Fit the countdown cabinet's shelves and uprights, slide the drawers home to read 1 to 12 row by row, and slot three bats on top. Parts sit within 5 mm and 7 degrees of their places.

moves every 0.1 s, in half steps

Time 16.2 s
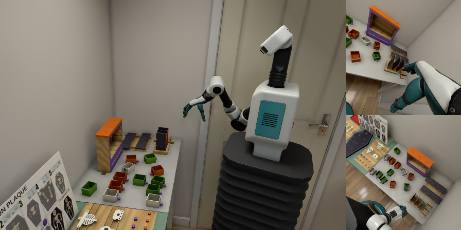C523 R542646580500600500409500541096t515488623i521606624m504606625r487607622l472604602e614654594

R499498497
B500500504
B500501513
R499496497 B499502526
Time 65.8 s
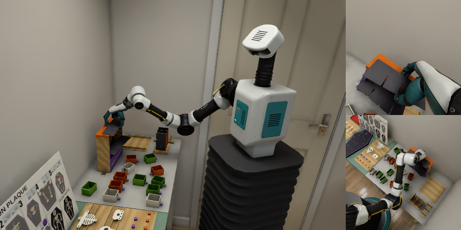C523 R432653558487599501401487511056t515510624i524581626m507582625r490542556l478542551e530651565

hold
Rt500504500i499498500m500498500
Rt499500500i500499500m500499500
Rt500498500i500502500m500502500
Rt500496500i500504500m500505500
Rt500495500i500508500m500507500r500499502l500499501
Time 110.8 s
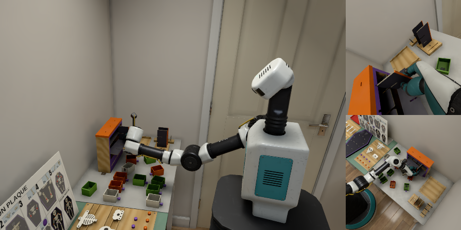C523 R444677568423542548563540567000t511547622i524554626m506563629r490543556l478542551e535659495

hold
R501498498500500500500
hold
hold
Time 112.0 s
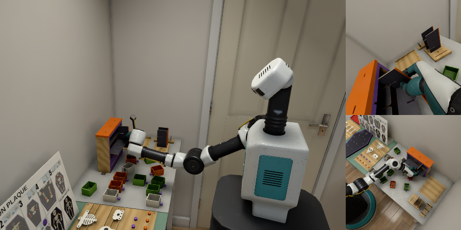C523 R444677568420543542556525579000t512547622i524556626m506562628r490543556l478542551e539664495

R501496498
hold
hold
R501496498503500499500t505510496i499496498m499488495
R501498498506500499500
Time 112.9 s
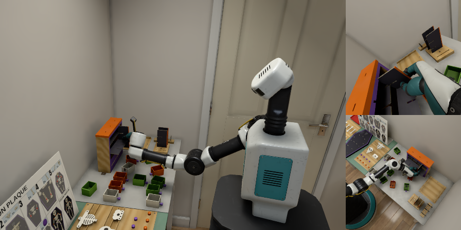C523 R443677568419539544555523580000t512547622i524556626m506561628r490543556l478542551e539665495

R498496499501502506500
R498496499501502506500
R499496497499500504500
hold
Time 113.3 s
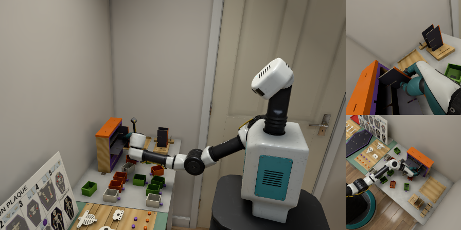C523 R443677568418536545555525580000t512547622i524556626m506562628r490543556l478542551e540665495

hold
Rt504509497
hold
R504494498
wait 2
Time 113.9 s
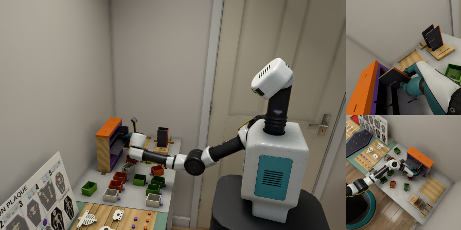C523 R443677568418536545554525580000t512547622i524556626m506561628r490543556l478542551e540665495

hold
R500496500504496498500
R494496501505492496500
R494496501506488494500
R492494502508486496500t504509496m500489496
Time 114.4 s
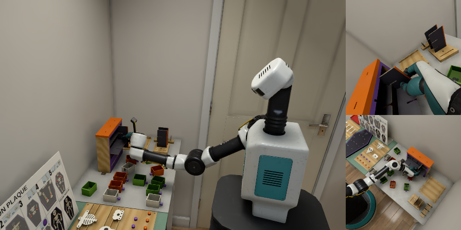C523 R442677569417537542551521583000t512547622i524556626m506561628r490543556l478542551e540665495

R493496500509486494500
R493496500509488494500
R493496500506488494500
R492496502506486494500
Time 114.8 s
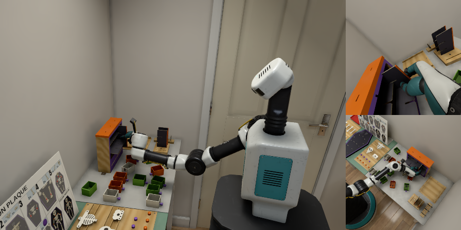C523 R440677569415538536544515588000t512546622i524556626m507560628r490543556l478542551e541666497

R492494502506486494500
R492494502508488496500
R496494499505492496500i499494498m499492496
R498496499
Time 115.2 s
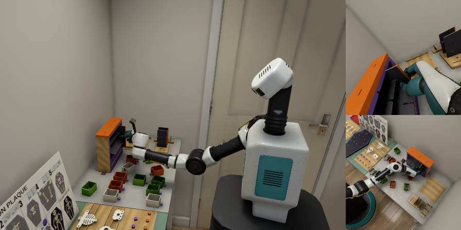C523 R439677569414539531538510592000t512546622i524556626m507559628r490543556l478542551e542666498

hold
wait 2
Rt501505498i499497499m500496498
Rt499500500i499500500m500499500
Rt500498500i500502500m500502500
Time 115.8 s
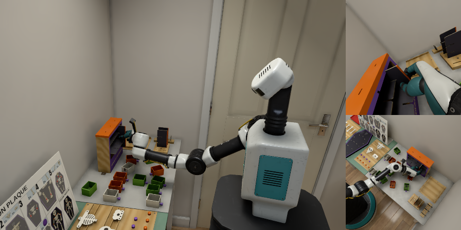C523 R438677569414540531537510592000t511545622i524557626m507560628r490543556l478542551e542666498

Rt500496500i500504500m500504500
Rt502490501i500508500m500508499r500499502l500499501
Rt503487502i500506500m500505498r500496504l501498505
Rt503490502i500503500m500501498r500499505l500499504
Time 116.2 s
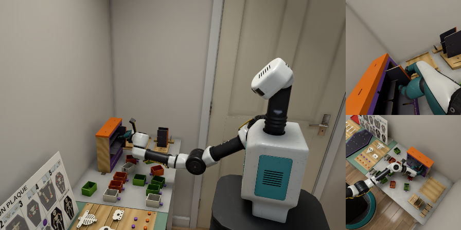C523 R438677569414540531537510592016t514534624i524564626m507566627r490541559l478540553e542666498

Rm500498498r500497505l501498504
Rm500498499r500500506l500499504
Rl501499504
R504496498503496499500t500499500m500499500
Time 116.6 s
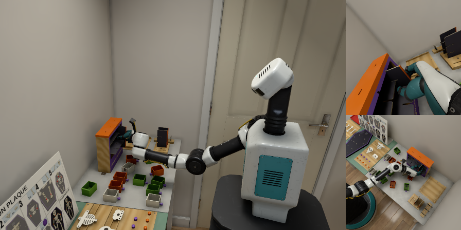C523 R438677569414540531537509592018t515531624i524564626m507564625r490540565l479539558e542666498

R510496499504488498500
R515498503504482493500r500500501l500500501
R515498503504480493500
R515498503506480492500
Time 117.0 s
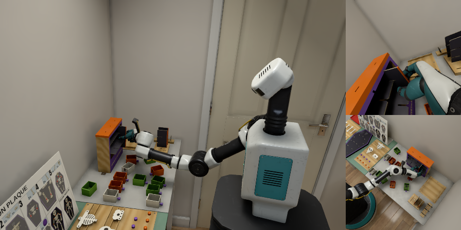C523 R441678570412542522526506596018t515530624i524564626m507564625r490540566l479539559e546670499

R516498501506480492500
R516498501506480492500
R514498500504480493500
R512498501503486495500
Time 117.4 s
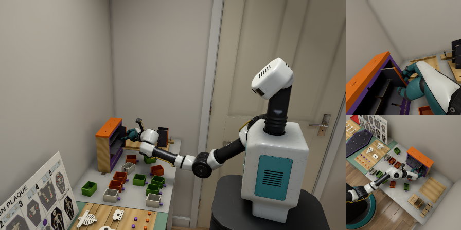C523 R443678570412546511513501599018t515530624i524564626m507564625r490541566l479539559e550673501

R506496499502492497500
hold
hold
hold
R504498501501498506500
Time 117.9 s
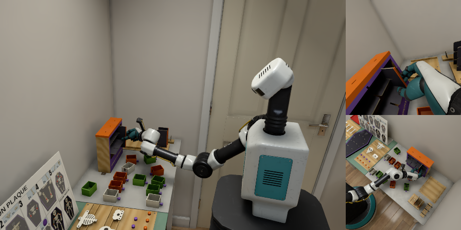C523 R443678570412547510511500599018t515530624i524564626m507564625r490541566l479539559e551673502

R506500502503494509500
R507502500
hold
R501498496499500502500
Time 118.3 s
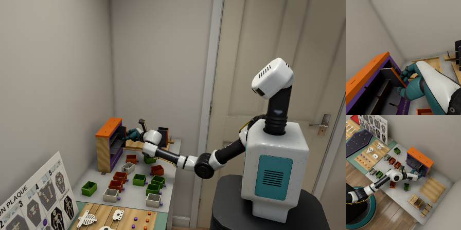C523 R444678571410543508509499600018t515530624i524564626m507563625r490541566l479539559e553675503

hold
Rt500505500i499494500m500495500
R501498498
Rt500505500i500493500m499494500
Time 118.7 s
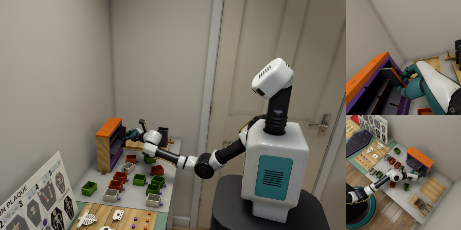C523 R444678570410543508509500600012t515533624i524560626m507561626r490541566l479539559e553675503

Rt500505500i500493499m499494499
Rt500504500i500494499m499493499
Rt500504500i500494500m500493499
Rt500499500m500494500
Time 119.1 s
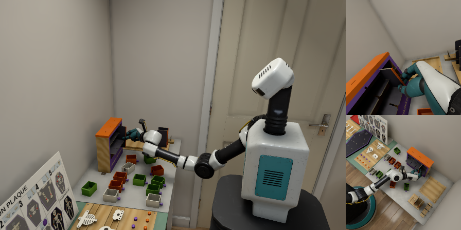C523 R444678571410543508509500600002t515537625i524553626m506556626r490541566l479539559e553675503

Rt500502499i500499499m500499499
Rt501507498i499497498m500499499r500500499l500500499
Rt501513496i498496498m499497498r500500497l501500498
Rt501516495i498496497m499496498l501500497
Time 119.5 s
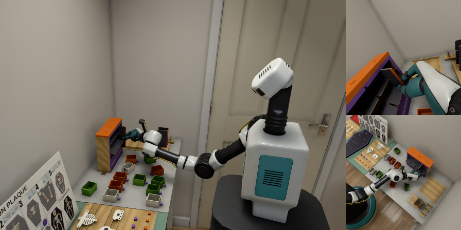C523 R444678571410543508509500600000t515537625i524551626m507554625r490541565l479539559e553675503

Rt501515495r500500497
R501498496501500498500i499492496m500496498r500500497l501500497
R501496496501502496500r500500497
R498494496499504494500i498491497r500500497l500501498
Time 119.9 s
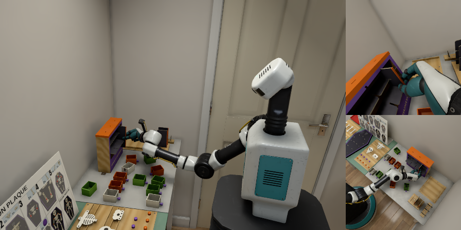C523 R444679570410544508509500600000t515539624i525553626m506553625r490540561l479539555e553675503

R495492497499504494500r500500497l500500498
R491492496499504494500t501512496m499496499l500500498
R487494498t501509497i498493497m500497499r500501497l500501498
R484494499
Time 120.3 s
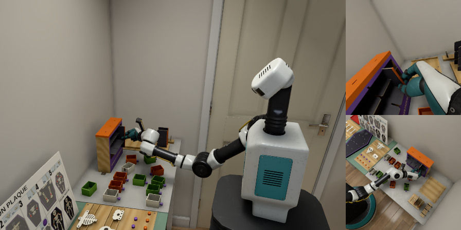C523 R442678570412547510512500599000t515539624i524552626m506553625r490540558l479539553e550672502

R484496499l500501499
R488496499r499501499l500501499
hold
hold
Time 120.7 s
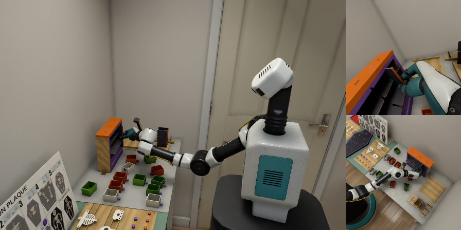C523 R440678571412547510512500599000t515539624i524552625m507553625r490542557l478541551e548670502

R491496496500502500500t501511496i498492497m499497499r500501499l500501499
R481494497500506500500t501513496i498491497
R476494496m499496499r500501499
R475496498t503513496
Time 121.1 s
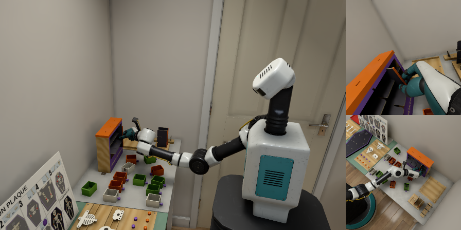C523 R438678571413547513515500599000t513540624i524552626m506553625r490543556l478542550e545668502

R474496500
R477496499
R479496498
hold
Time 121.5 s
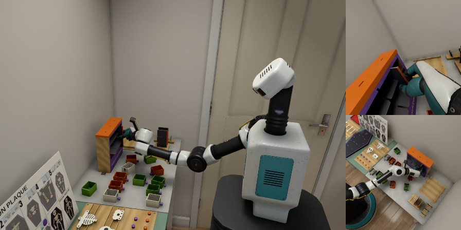C523 R436678571413547513515500599000t512539624i524552626m506553625r490543556l478542550e543666502

Rt506513495
hold
hold
R482496498502504501500
R472496498502506501500t507513496i498491496
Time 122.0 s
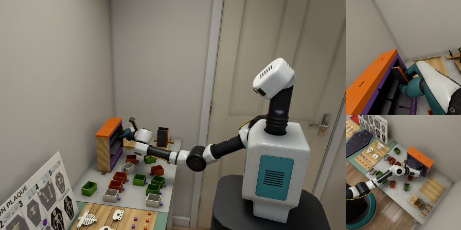C523 R435678571413547515517500599000t512539624i524551626m506553625r490543556l478542550e542665502

R468494498
R471494497
R471494497t503514496i498495498m500496498
R468494498
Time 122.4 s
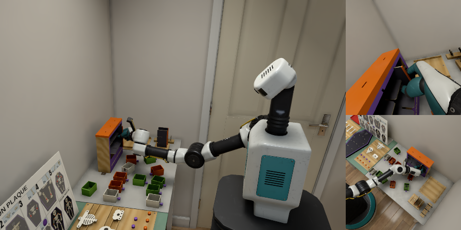C523 R433678572413547516519500598000t513538624i523550625m506551624r490543556l478542550e539661503

R468494498
R473494497500498500500
R476492496
hold
hold
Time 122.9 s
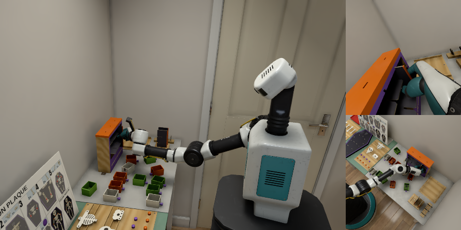C523 R432678572413547517519501598000t512538624i523550625m506551624r490543556l478542550e538659503

R483494496
R489494498502498501500
R496494499
R498494499500500500500t503511497i499496499m500497499
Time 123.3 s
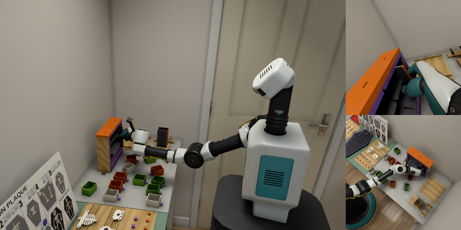C523 R432678572413546516519501598000t512538624i523551625m506552624r490543556l478542550e539661503

R498494499t501504499i500498499m500499499
R498494499501500498500t500499500i500501500m500501500
Rt500497500i500503500m500503500
Rt500495500i500505500m500505500
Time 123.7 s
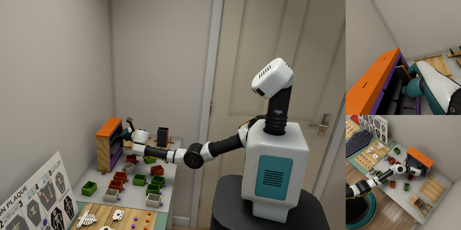C523 R432678572413546517519501598002t512536625i523552625m507553623r490543556l478542550e539661503

Rt501494500i501511500m500509501r500498504l500498504
Rt502496500i501513500m500511502r500499503l500499503
Rt502499500i501513501m499511503r500498507l501498506
R502494501t502501500i501510501m499509503r500499506l501499502
